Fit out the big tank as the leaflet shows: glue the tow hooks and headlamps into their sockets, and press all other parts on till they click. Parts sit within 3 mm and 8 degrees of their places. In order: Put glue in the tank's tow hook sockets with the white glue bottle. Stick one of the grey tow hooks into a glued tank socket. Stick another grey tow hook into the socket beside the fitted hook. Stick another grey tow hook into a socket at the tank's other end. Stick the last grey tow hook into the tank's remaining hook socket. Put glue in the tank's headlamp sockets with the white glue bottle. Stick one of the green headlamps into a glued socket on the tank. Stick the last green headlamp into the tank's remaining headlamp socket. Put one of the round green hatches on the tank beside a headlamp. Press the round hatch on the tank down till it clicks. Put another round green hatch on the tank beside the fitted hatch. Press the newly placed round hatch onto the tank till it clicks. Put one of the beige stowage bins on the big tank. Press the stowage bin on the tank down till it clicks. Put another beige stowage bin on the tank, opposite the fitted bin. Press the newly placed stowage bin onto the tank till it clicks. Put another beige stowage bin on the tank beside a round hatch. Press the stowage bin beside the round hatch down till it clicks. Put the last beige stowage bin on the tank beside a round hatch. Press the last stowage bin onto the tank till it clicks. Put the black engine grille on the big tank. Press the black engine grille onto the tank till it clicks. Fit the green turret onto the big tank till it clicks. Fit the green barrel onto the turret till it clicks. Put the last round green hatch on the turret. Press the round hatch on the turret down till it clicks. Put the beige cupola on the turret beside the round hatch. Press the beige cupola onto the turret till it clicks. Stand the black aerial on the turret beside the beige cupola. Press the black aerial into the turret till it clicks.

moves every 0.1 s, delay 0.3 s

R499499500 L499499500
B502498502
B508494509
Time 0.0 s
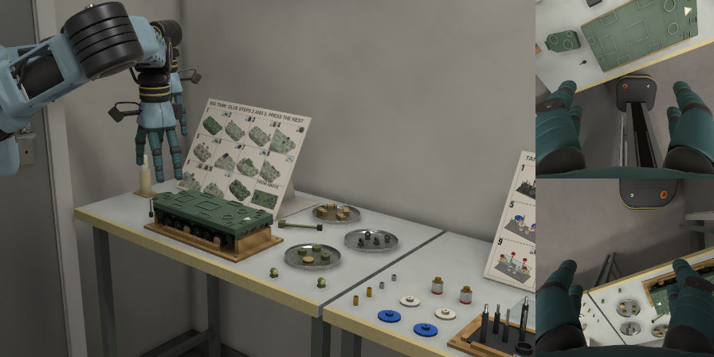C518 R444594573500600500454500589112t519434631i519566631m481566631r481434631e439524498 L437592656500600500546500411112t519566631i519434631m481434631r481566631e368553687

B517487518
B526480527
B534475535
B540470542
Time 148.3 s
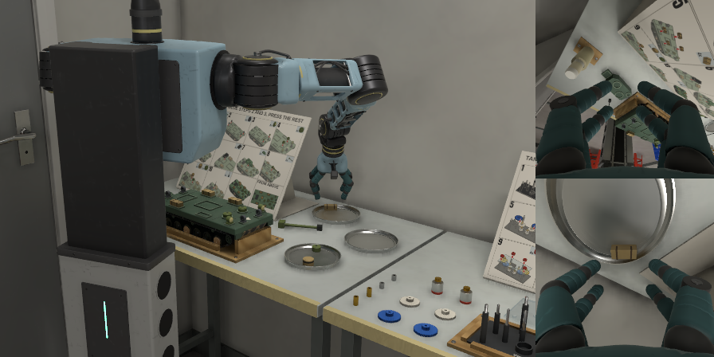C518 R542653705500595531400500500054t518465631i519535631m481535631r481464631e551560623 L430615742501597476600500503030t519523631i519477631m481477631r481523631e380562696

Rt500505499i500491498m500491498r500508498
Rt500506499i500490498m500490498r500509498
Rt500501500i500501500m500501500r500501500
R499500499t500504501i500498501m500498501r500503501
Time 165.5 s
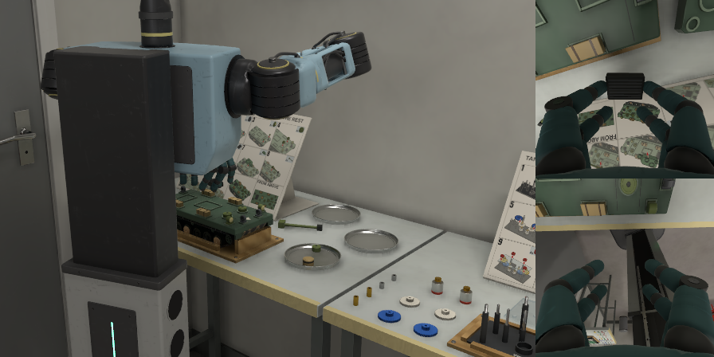C518 R458619624479595477575500434048t518468631i519532631m481532631r481468631e541545621 L464637694510599506454499589040t519529631i519472631m481476631r481524631e384576672

L475507463499552501500t500497500i500506499m500496501r500504501
L476513465499550501500i500505499m500495501r500505501
L481518472499540501500t500498500m500495501r500505501
L486520480499528501500m500497501r500503501
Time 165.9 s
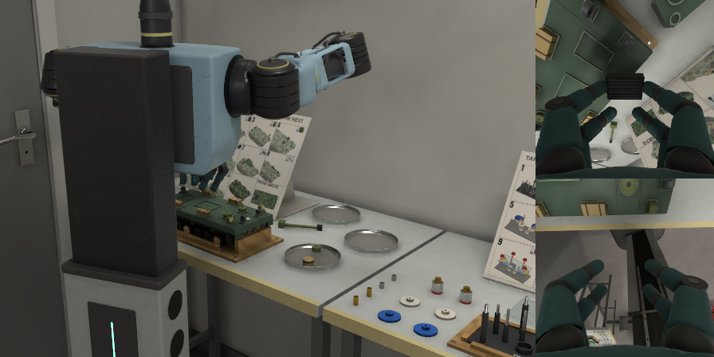C518 R458619624479595477575500433048t518468631i519532631m481532631r481468631e541545621 L455632682511599500515499599039t519528631i519472631m481482629r481518629e373573671

L493515488499515500500t500496499i500506499m500500501r500500501
L497508494t500493498i500510498m500505499r500496499
L499502498500502500500i500511498r500494499
Lt500494499i500510498m500503499r500497499
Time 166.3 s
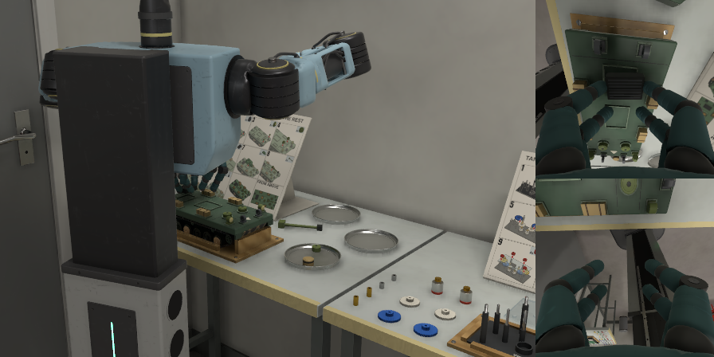C518 R458619624479595477575500433048t518468631i519532631m481532631r481468631e541545621 L447637672508599494561499579040t519528631i519472631m481477630r481523630e367573669

L500499499t500496500i500508499m500499500r500501500
Lt500498500i500506499m500496501r500504501
L500500500i500505499r500504501
L499502500499499499500i500504500m500496501r500504501
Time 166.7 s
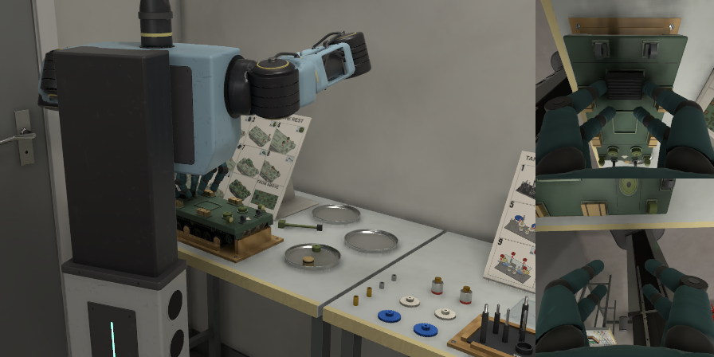C518 R458619624479595477575500433048t518468631i519532631m481532631r481468631e541545621 L447640670508599493566500575039t519527631i519472631m481481629r481519630e367574669

L499503500i500504499
L500503499499500499500t500496499i500506499m500499500r500500499
L501502498i500508498m500502499r500498499
L502502498t500494499i500509498m500504499r500496499
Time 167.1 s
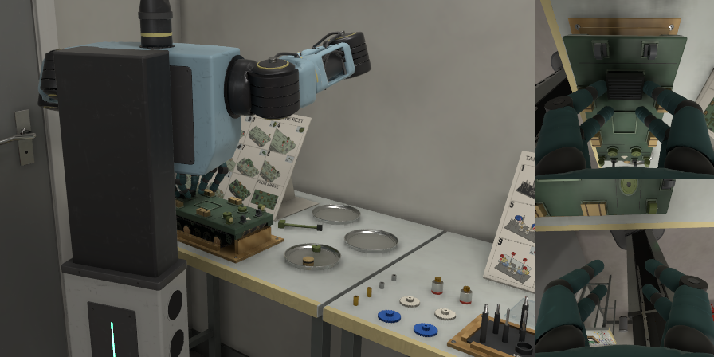C518 R458619624479595477575500434048t518468631i519532631m481532631r481468631e541545621 L446640671508599493566500575040t519528631i519472631m481477630r481523630e367574669

L501502498i500511498m500505499r500495499
L501502499t500493499m500505499r500495499
L500501499t500494499i500510498m500502500r500498500
Lt500495499i500507498m500499500r500502500
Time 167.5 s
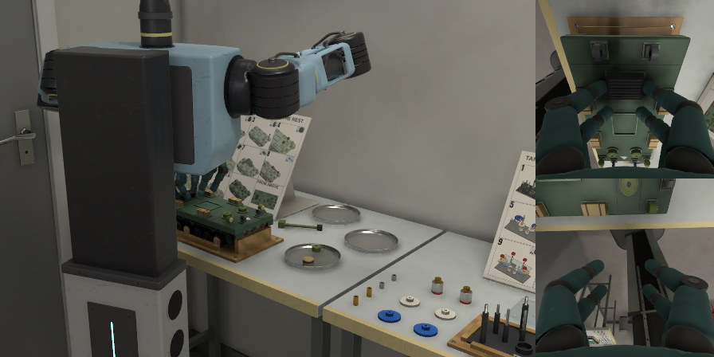C518 R458619624479595477575500434048t518468631i519532631m481532631r481468631e541545621 L447641671509599492566500575040t519528631i519472631m481478630r481522630e366574668

Lt500497500i500506499m500496501r500504501
Li500505499m500495501r500505501
Lt500498500i500504500r500504501
Lt500498500i500503500
